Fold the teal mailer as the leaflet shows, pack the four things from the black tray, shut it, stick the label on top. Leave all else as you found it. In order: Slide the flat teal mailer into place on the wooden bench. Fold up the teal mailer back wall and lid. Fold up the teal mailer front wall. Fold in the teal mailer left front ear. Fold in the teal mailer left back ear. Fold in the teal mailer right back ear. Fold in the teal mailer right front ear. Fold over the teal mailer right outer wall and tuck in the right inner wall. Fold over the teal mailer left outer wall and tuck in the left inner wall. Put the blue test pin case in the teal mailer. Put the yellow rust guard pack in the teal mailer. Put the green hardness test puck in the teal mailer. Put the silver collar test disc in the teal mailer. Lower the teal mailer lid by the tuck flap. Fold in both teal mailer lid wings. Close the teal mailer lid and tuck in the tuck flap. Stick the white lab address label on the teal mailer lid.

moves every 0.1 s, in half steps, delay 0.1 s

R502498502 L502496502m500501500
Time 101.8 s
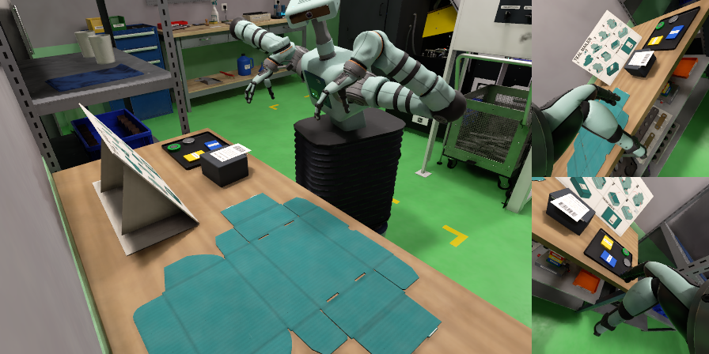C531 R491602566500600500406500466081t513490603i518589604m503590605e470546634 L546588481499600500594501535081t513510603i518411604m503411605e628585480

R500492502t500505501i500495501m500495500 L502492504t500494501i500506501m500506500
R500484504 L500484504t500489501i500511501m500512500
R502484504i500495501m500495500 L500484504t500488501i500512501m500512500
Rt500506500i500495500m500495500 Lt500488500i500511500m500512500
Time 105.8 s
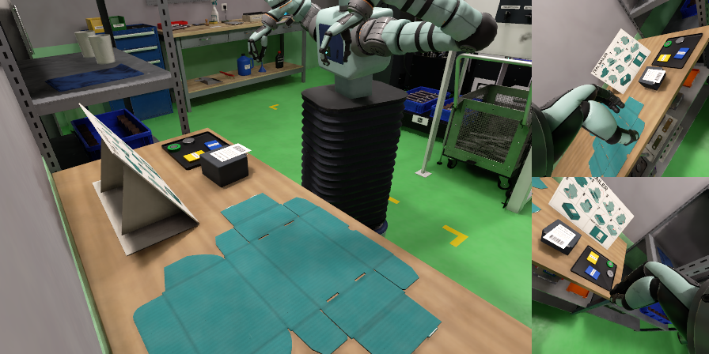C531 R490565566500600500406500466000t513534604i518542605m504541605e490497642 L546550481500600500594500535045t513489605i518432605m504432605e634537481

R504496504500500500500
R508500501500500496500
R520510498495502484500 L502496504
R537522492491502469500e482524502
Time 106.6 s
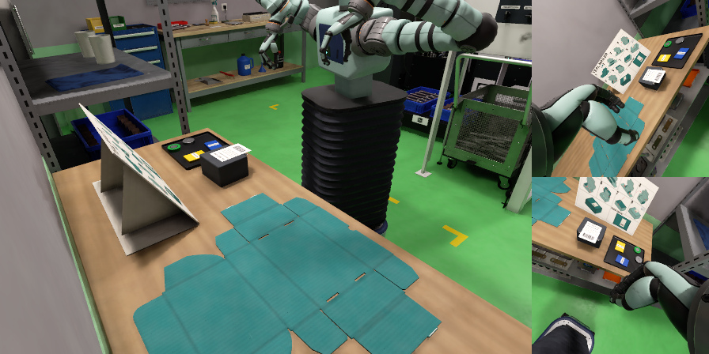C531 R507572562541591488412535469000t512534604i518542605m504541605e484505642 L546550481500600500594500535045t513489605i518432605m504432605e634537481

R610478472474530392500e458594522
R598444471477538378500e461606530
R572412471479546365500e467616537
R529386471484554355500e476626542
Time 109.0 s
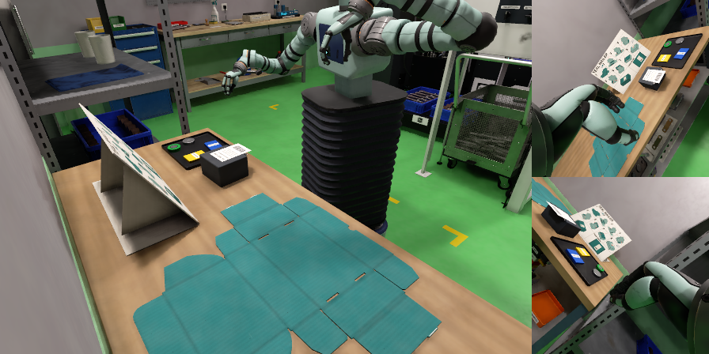C531 R453607607471589464445454430000t512534604i518542605m504541605e516601698 L546550482500600500594500535045t513489605i518432605m504432605e634537481

R500496502
L502500498500500502500
L501508488500498504500
L502518474501496506500e508532499
L502532462501496510500e510550501
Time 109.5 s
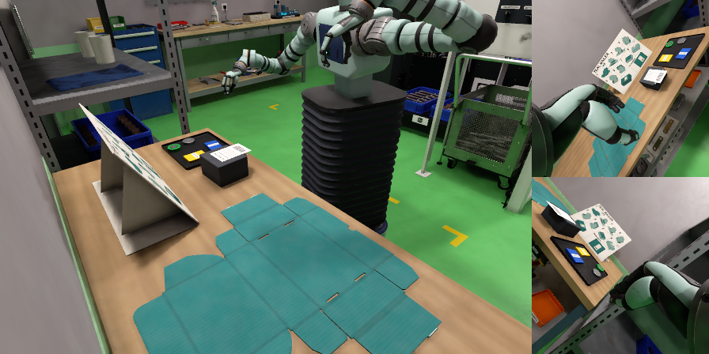C531 R453607607471589464445454430000t512534604i518542605m504541605e516601698 L546551479498600500593502536045t513489605i518432605m504432605e635538481

L498550454501498514500e508566503
Re498500500 L490566455501498514500e502584504
L476582460503502516500e490596503
L459598474504506518500e476610506
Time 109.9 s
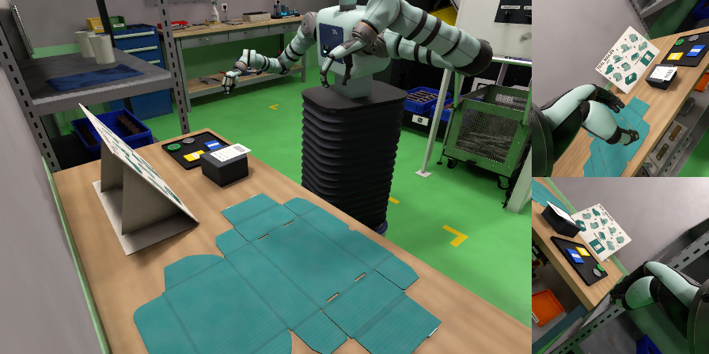C531 R453607607471589464445454430000t512534604i518542605m504541605e516601698 L543565469488599502592510537045t513489605i518432605m504432605e636553481

L439606496502512518500e463616509
L416608524500520518500e445614511
L399604554498526518500e427612515
L383590581496532520500e413604518
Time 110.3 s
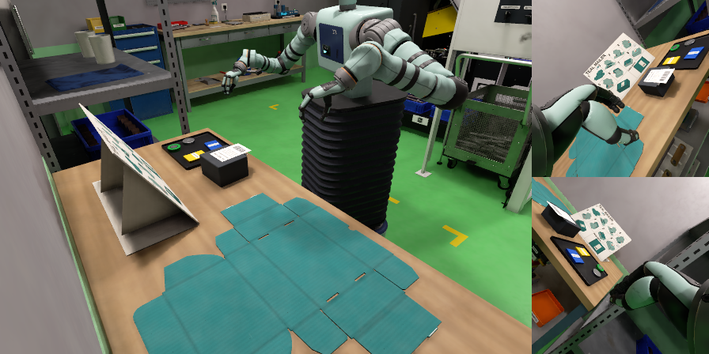C531 R453607607471589465445454430000t512534604i518542605m504541605e515601698 L527589470476597506594521526045t513489605i518432605m504432605e628577483

L377570606492536521500e406590523
L385548619490538521500
L399528624490536521500
L418514614490532521500
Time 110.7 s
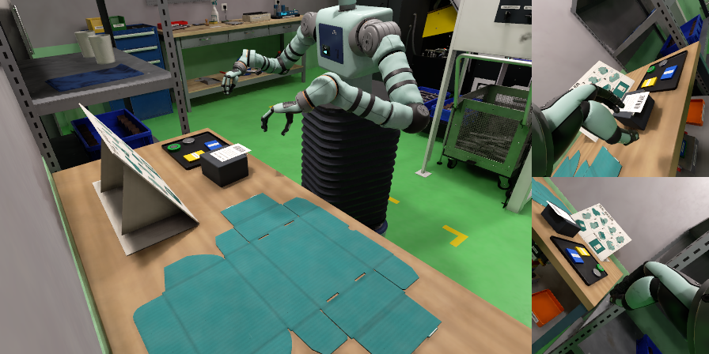C531 R453607607471589465445454430000t512534604i518542605m504541605e515601698 L500603494464593509593536498045t513489605i518432605m504432605e608596487

Rt500503499 L439502596492526517500
Ri500498499 L462498568495518513500e459514510
L483496536497510506500e480504504
Le492502503
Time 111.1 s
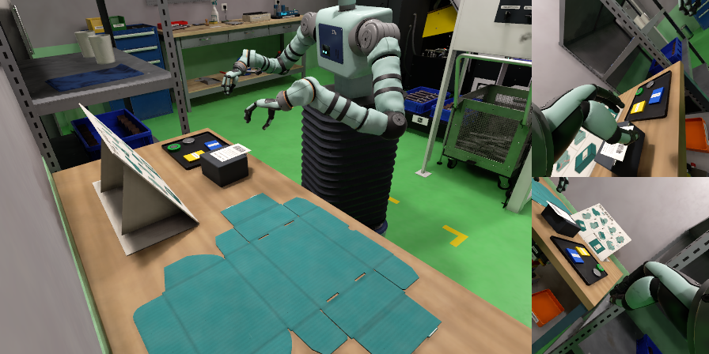C531 R453607608471589464445454430000t512534604i518541605m504541605e516601698 L487605512457590510587545480045t513489605i518432605m504432605e594603491

L502496502
hold
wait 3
L502498498
hold
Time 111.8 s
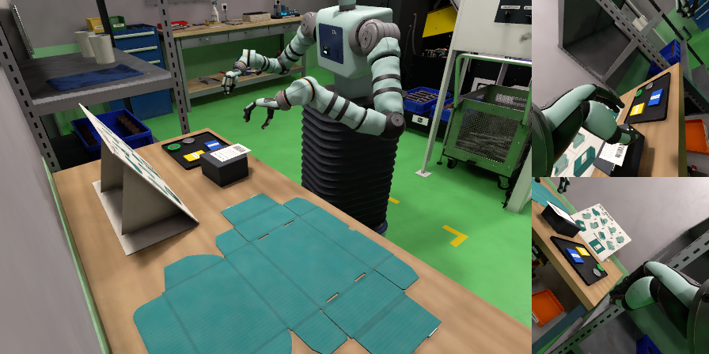C531 R453607607471589464445454430000t512533604i518540605m504541605e516601698 L487605513456589510587545479045t513489605i518432605m504432605e593604492

hold
Ri500501500
B500503501
B501509503
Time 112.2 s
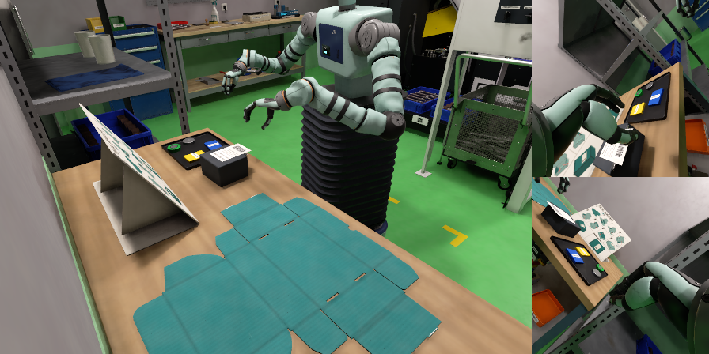C531 R453607607471589464445454430000t512533604i518540605m504541605e516601698 L487605512456589510587545479045t513489605i518432605m504432605e593604492

Rt500503499 B502517505
L503500494502500502500 B503525507
B503532509
R503496494500500500500 B504539511
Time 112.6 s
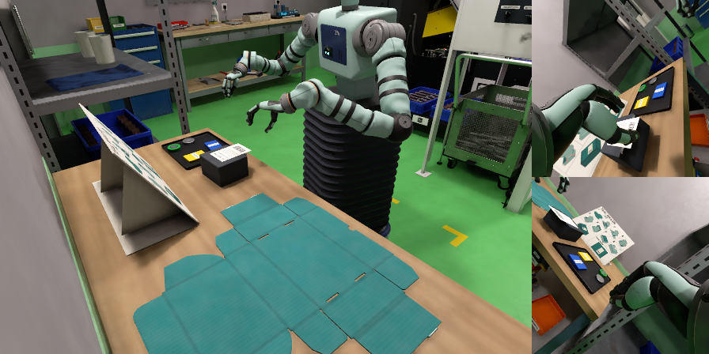C531 R455607597472589464446454429000t512533604i518540605m504540605e516601690 L491605502456589510587545481045t513489605i518432605m504432605e597604485

L504496498 B505545514
B505551515
B505556516
B506561518
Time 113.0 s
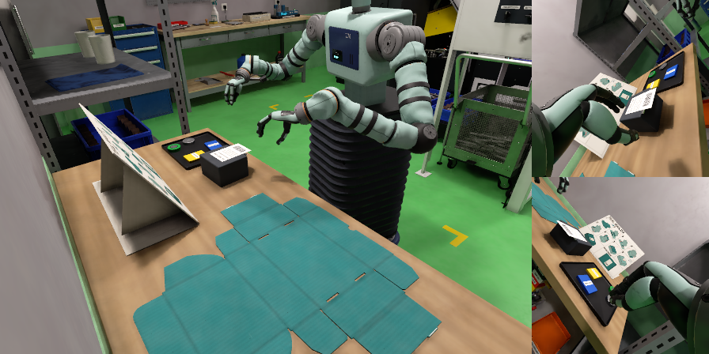C531 R460607571474589462449454427000t512533604i518540605m504540605e518601668 L501605478455589508588545485045t513489605i518432605m504432605e607604467

B506564519
R504496498 B506566520
B506568520
B506569520
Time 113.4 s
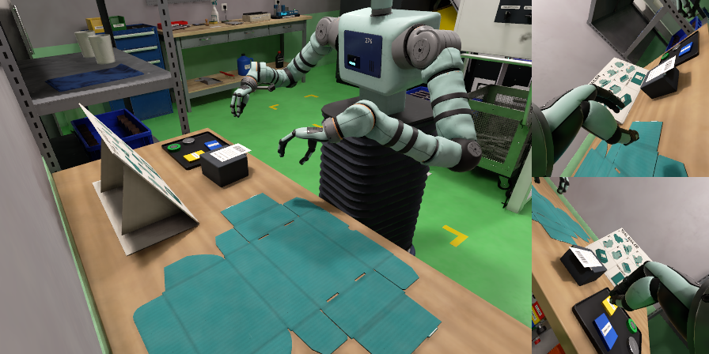C531 R471607535476589461454454424000t512533604i518540605m504540605e522601637 L517605445455589505589545490045t513489605i518432605m504432605e623604441

B506569520
B507568520
B507566520
B506563519
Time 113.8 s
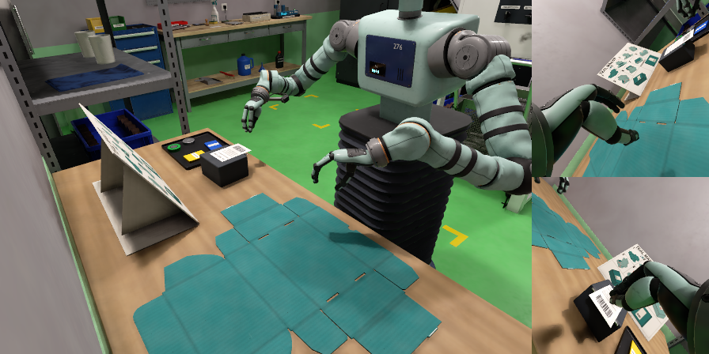C531 R484607498479589460459454421000t512533604i518540605m504540605e528601603 L535605411455589502589546496045t513489605i518432605m504432605e641604414

B505560517
B505556516
B505551515
B504545514
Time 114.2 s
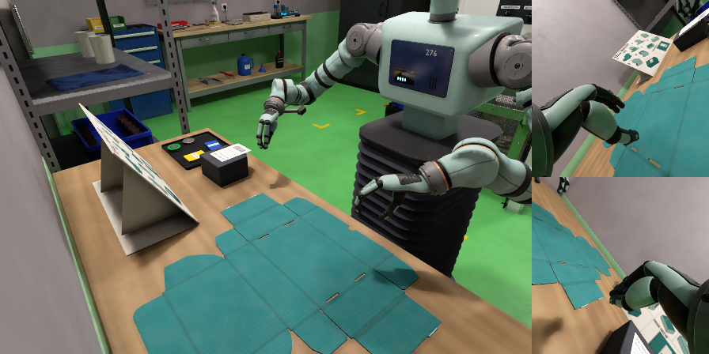C531 R497607467481589459463454419000t512533604i518540605m504540605e536601574 L553605383454589500589546501045t513489605i518432605m504432605e659604391

B504538511
B504532509
B503525507
B501517505
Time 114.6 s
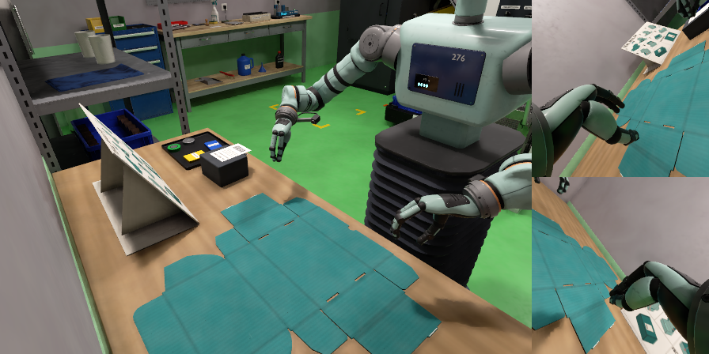C531 R505607449482589458466454418000t512533604i518540605m504540605e541601555 L564605366454589499589546504045t513489605i518432605m504432605e671604377

B500509503
hold
hold
Rt500503498
